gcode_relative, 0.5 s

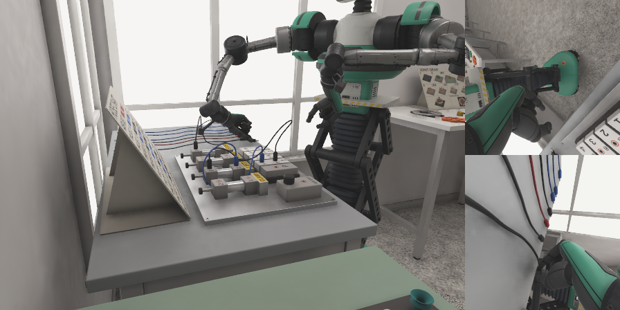R 291 -287 25, -39 67 -63, -85 -53 -3, 0, tips 15 39 124, 15 61 126, 6 44 69, -10 40 61, -21 39 56. L 347 23 150, 7 -66 -75, 72 -49 49, 15, tips 15 -26 124, 15 -67 125, 7 -43 74, -10 -40 66, -21 -39 59. Base. Camera 1258 492 365, -70 -64 -31, -67 74 0

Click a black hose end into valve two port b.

T1 G91 G1 X25.9 Y-0.3 Z41.7 A13.5 B-23.4 C5.6 S0.0
T1 M100 (thumb) -0.3 0.8 0.0
T1 M100 (index) -0.6 3.7 1.4
T1 M100 (middle) 0.1 0.3 -5.2
T1 M100 (ring) 0.2 0.8 -3.9
T1 M100 (little) -0.9 1.1 -3.5
T2 G91 G1 X0.0 Y0.0 Z0.0 A0.0 B0.0 C0.0 S14.7
